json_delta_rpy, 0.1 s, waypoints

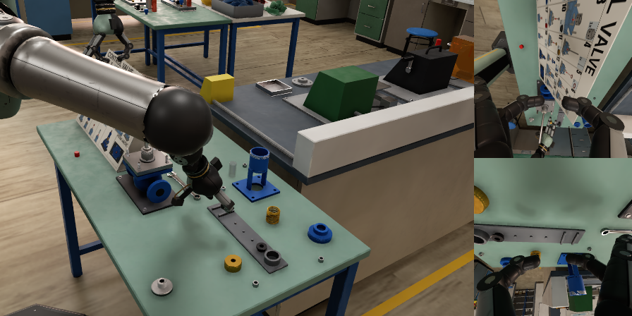R 517 -261 94, 48 10 -87, -19 98 1, 37, tips 0 -28 129, 23 99 132, 0 26 130, -23 102 129. L 463 300 302, 0 -25 -97, 100 0 0, 24, tips 0 22 129, 23 -102 130, 0 -20 131, -23 -102 130. Base. Camera -8 -1040 778, 51 70 -50, 83 -56 7

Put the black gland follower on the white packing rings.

{"right": {"position": {"x": 19.3, "y": -46.5, "z": -17.8}, "rotation": {"roll": 0.2, "pitch": -0.6, "yaw": -18.0}, "thumb": {"thumb_x": 0.0, "thumb_y": 0.0, "thumb_z": 0.1}, "index": {"index_x": 0.0, "index_y": 4.9, "index_z": -4.8}, "middle": {"middle_x": 0.0, "middle_y": 0.1, "middle_z": -0.1}, "ring": {"ring_x": 0.0, "ring_y": -0.4, "ring_z": 0.5}}, "left": {"position": {"x": 0.0, "y": 0.2, "z": 0.1}, "thumb": {"thumb_x": 0.0, "thumb_y": -0.3, "thumb_z": -0.1}, "index": {"index_x": 0.0, "index_y": -1.5, "index_z": -0.7}, "middle": {"middle_x": 0.0, "middle_y": -0.1, "middle_z": -0.5}, "ring": {"ring_x": 0.0, "ring_y": -1.5, "ring_z": -0.7}}, "base": {"forward": -0.1, "left": 0.0, "turn_left": 0.0}}
